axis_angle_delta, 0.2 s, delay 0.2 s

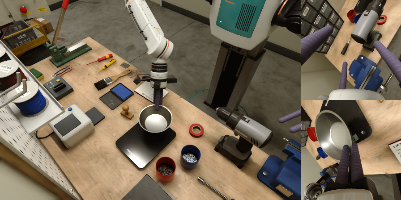R 661 -5 101, 40 31 -86, 17 -95 -26, 9. L 541 433 244, 68 -48 -56, -70 -64 -30, 116. Camera 1033 357 771, -43 -47 -77, -70 71 -4

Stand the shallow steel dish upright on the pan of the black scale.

right position: 7.2 0.2 -2.7; rotation: -0.06 -0.12 -0.99 3.2; gripper: 0.0
left position: 0.0 0.0 0.0; rotation: 0.39 -0.87 -0.30 0.1
